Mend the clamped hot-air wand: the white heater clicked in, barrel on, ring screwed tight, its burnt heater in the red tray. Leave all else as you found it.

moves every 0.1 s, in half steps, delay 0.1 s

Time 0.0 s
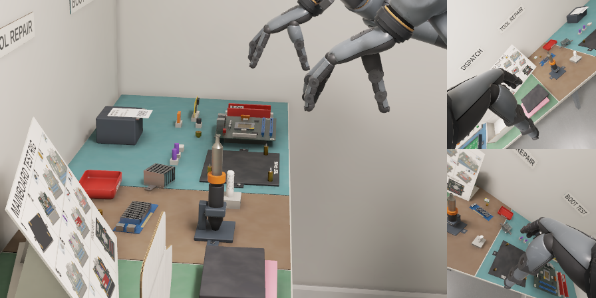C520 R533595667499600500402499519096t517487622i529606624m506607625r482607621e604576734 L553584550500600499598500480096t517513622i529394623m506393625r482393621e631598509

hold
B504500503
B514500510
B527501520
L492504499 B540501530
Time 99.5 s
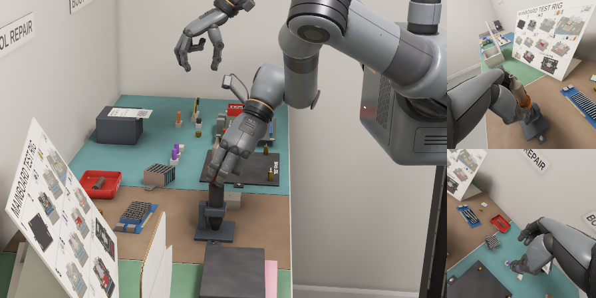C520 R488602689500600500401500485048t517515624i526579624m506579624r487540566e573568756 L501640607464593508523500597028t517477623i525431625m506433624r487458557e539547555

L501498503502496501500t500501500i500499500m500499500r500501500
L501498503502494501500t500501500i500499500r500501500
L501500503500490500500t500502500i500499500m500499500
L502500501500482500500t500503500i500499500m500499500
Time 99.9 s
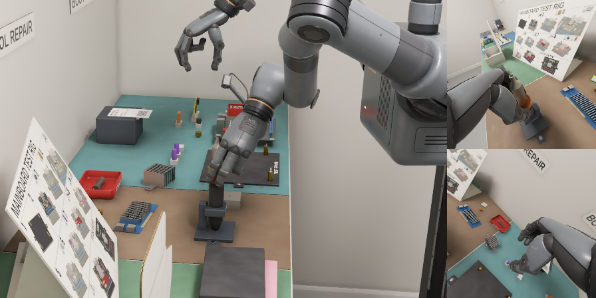C520 R488602689500600500401500485048t517515624i526579624m506579624r487540566e573568756 L501639607464593508521500598032t516478623i526429625m506430625r487458557e539547556

L501500503500464500500t500506500i501494499m500495499r500500502
L500500504500444500500i501492499m500493500r500501505
L500500506500418500500i501495499r500501505e475520555
L498500506500398500500r500501506
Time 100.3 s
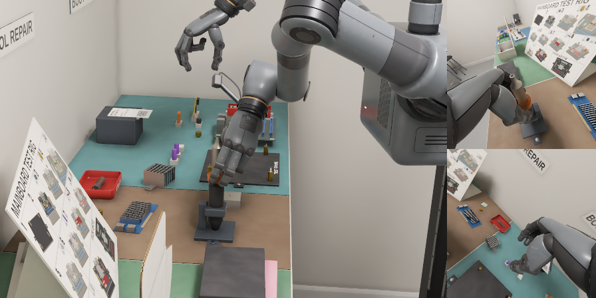C520 R488602689500600500401500485048t517515624i526579624m506579624r487540566e573568756 L501639607463593498494500600042t516483623i526424625m506425624r487459559e536549561

L498500506500390500500i500501500r500501505e476534546
L496502505500388500500
L494502504500388500500r500500502e484534520
L494502500501388498500t501500500
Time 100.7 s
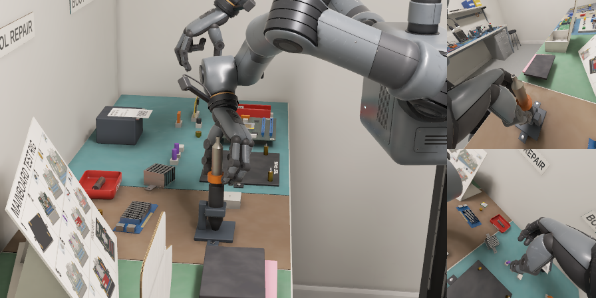C520 R488602689500600500401500485048t517515624i526579624m506579624r487540566e573568756 L501639608475592471424499565045t516484623i526422624m506423625r487460566e530556571

L494500500503388499500e492526486
L492500499502388501500
L493498497500388500500e505510453
L494500493500386500500e512522417
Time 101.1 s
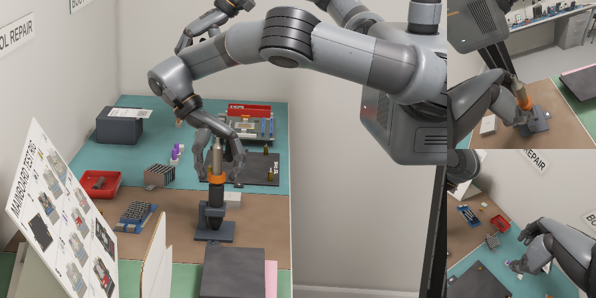C520 R488603689500600500401500485048t517515624i526579624m506579624r487540566e573568756 L501640608505593463401500485045t517484623i526423624m506422625r487460566e529562569

L494502493502386501500e522548380
L495502490502388501500e540552366
L494500487502388501500e558528375
L496500488501388503500e571492392
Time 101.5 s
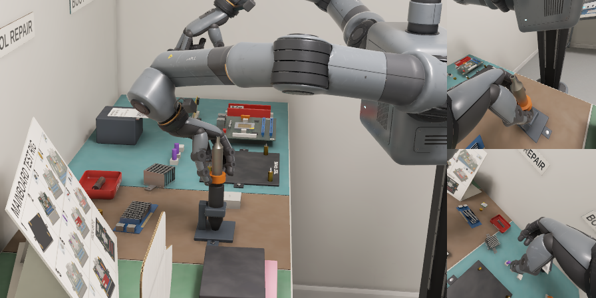C520 R488602689500600500401500485048t517515624i526579624m506579624r487540566e573568756 L500640608532592479446500416045t517484623i526423624m506422625r487460566e534570547

L499498491499386502500e585464406
L503498493501390503500e590456421
L503498493503408503500e579456444
L504498495501432503500
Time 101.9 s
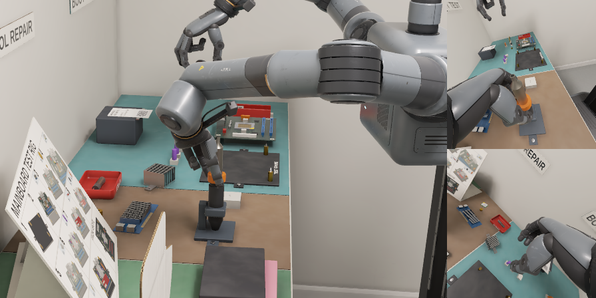C520 R488602689500600500401500485048t517515624i526579624m506579624r487540566e573568756 L500640607537592510528499404045t517484623i526423624m506422625r487460566e551565526

L503498499501462503500
hold
L500502500500498500500
hold
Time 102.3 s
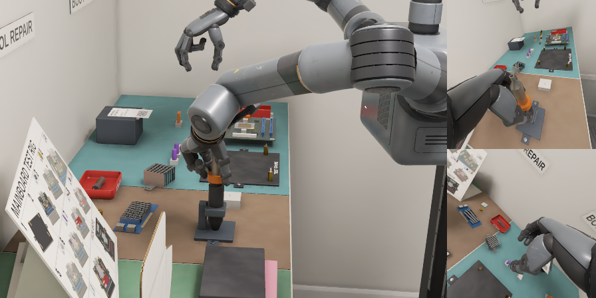C520 R488602689500600500401500485048t517515624i526579624m506579624r487540566e573568756 L500639607530593522558500418045t517484623i526423624m506422625r487460566e559559522

hold
Lt500497500i500502500m500503500
Lt500495500i500505500m500505500
L500498500500502500500m500505500
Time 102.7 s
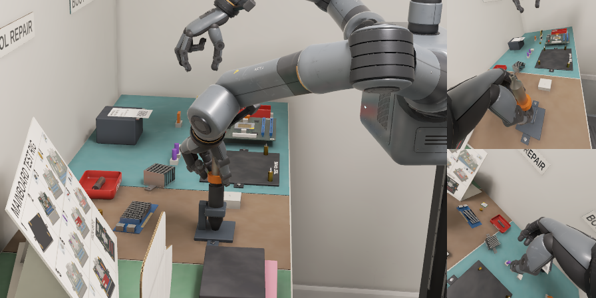C520 R488602689500600500401500485048t517515624i526579624m506579624r487540566e573568756 L500640607531593522558500418044t517484623i526423624m506423625r487460566e558559522

Lt500496500i500504500m500505500
L500500500t500496500i500504500m500505500
Li500504500m500505500
Lt500501500i500504500m500501500
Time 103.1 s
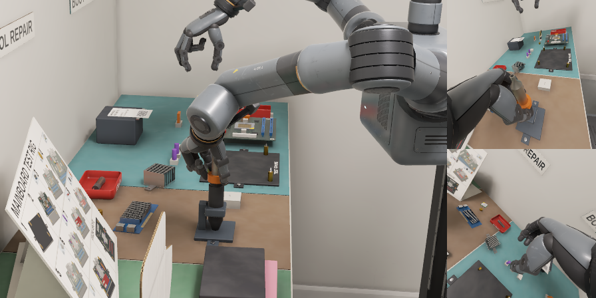C520 R488602689500600500401500485048t517515624i526579624m506579624r487540566e573568756 L500639607531593521557500418033t517479624i526429625m506430625r487460566e558559522

L502500501500502500500t500496499i500501500m500503499
L502500501500506500500t501486497i500505499m500506498r500500498
L502500501500510500500t502477494i499509497m500510496r500500497
L500500500500522500500t502477494i499510497m500511496
L499500502500538500500t502477494i499511497m500513496r500500497
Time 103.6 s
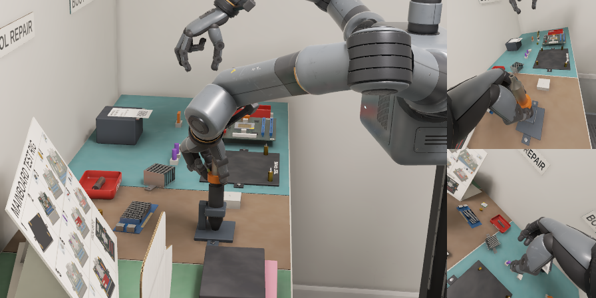C520 R488602689500600500401500485048t517515624i526579624m506579624r487540566e573568756 L500639607532593520554500416030t517477623i526430624m506431625r487460565e558560522

L499502504498558499500r500500497e453530527
L500502506498576499500
L502502507500586500500r500500497e430534559
L503502508501592498500
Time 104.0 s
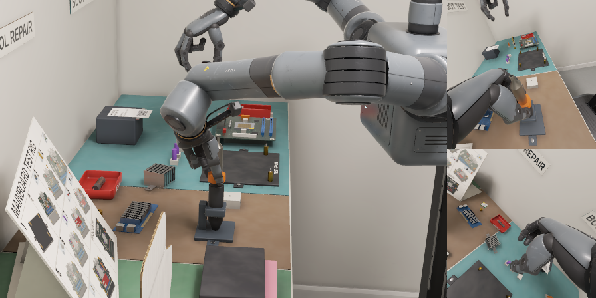C520 R488602689500600500401500485048t517515624i526579624m506579624r487540566e573568756 L500639607537593505515500401029t517476623i526431624m506431625r487460561e548567528

L505502508498594499500e435526580
L506502507498594499500r500499498e442522585
L508502507498596499500e456516582
L509502505498596499500e464514578
